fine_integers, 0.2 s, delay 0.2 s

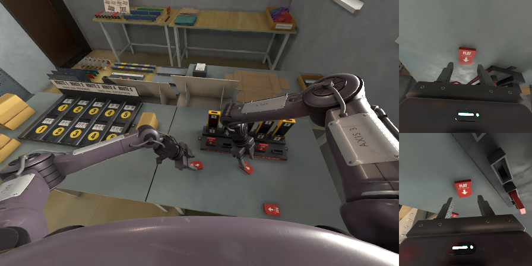R 423 -232 905, -34 -36 -87, 71 -71 2, 58. L 421 31 901, 7 -50 -86, 99 14 0, 58. Base. Head 0 54. Camera 130 1 1551, 58 0 -81, 0 -100 0
42295,-23197,90482,26299,10803,-6850,5768,42093,3079,90143,17747,20395,-4785,5785,0,0,0,1,9427

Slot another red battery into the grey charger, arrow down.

42238,-23113,90157,26239,11286,-6990,5768,42075,3071,90145,17757,20402,-4771,5785,1,9,5,-6,9429
